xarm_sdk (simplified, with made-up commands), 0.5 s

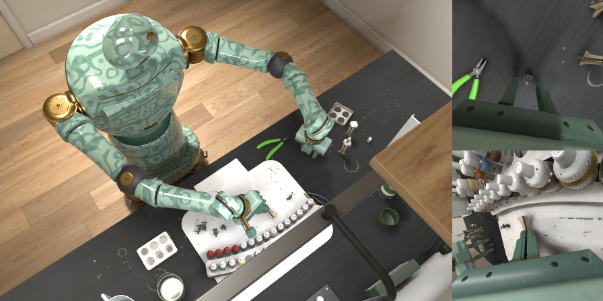R 724 135 779, 18 64 -75, 7 -77 -64, 2. L 645 398 773, -2 8 -100, 94 34 1, 36. Camera 980 -179 1950, -39 25 -89, 57 82 -1
right.set_servo_cartesian([723.5, 134.8, 779.2, -139.7, -10.6, -3.9])
right.set_gripper_position(14)
left.set_servo_cartesian([644.6, 397.9, 772.6, 179.4, -4.6, 110.1])
left.set_gripper_position(277)

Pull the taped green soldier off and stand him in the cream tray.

right.set_servo_cartesian([723.5, 134.7, 779.2, -139.7, -10.7, -4.0])
right.set_gripper_position(0)
left.set_servo_cartesian([643.1, 396.5, 792.8, 178.3, -34.9, 104.6])
